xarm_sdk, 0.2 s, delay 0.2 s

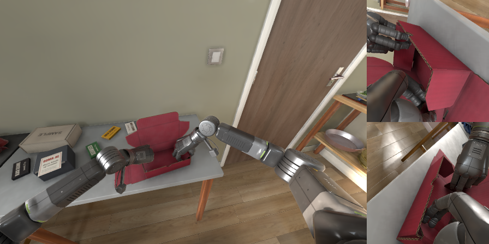R 484 -127 844, 21 -6 -98, -3 100 -7, 35, tips 16 20 124, 24 69 125, 6 70 124, -10 40 65, -21 39 59. L 527 60 835, 62 9 -78, -5 100 8, 0, tips 14 -39 123, 20 -54 125, 4 -49 124, -10 -43 56, -22 -42 51. Base. Head -14 37. Camera 95 -21 1390, 75 -19 -63, -24 -97 1
right.set_servo_cartesian([484.0, -127.3, 843.5, -176.0, 12.0, -177.5])
right.set_gripper_position(309)
right.move_thumb(15.9, 19.6, 124.2)
right.move_index(23.8, 69.0, 124.9)
right.move_middle(6.2, 69.9, 123.8)
right.move_ring(-9.5, 40.1, 64.6)
right.move_little(-21.4, 38.9, 58.5)
left.set_servo_cartesian([527.3, 59.7, 834.6, 174.1, 38.6, 179.1])
left.set_gripper_position(0)
left.move_thumb(14.2, -39.4, 123.3)
left.move_index(20.3, -53.7, 124.8)
left.move_middle(4.4, -48.5, 123.6)
left.move_ring(-10.0, -42.9, 55.9)
left.move_little(-21.7, -41.5, 51.1)
base.move(0.0, 0.0, 0.0)
head.move(-13.7, 36.9)

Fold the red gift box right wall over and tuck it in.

right.set_servo_cartesian([495.0, -130.8, 829.6, -170.3, 24.0, -174.9])
right.set_gripper_position(0)
right.move_thumb(17.7, 47.2, 116.9)
right.move_index(22.1, 53.5, 121.2)
right.move_middle(5.7, 59.1, 120.9)
right.move_ring(-9.5, 40.0, 60.6)
right.move_little(-20.9, 38.9, 54.3)
left.set_servo_cartesian([524.2, 59.3, 824.2, 173.9, 36.6, 179.2])
left.move_thumb(18.4, -69.2, 108.5)
left.move_index(19.8, -38.8, 117.9)
left.move_middle(5.0, -37.1, 116.9)
left.move_ring(-10.1, -43.2, 55.6)
left.move_little(-21.1, -40.7, 52.0)
base.move(-0.1, -0.1, 0.0)
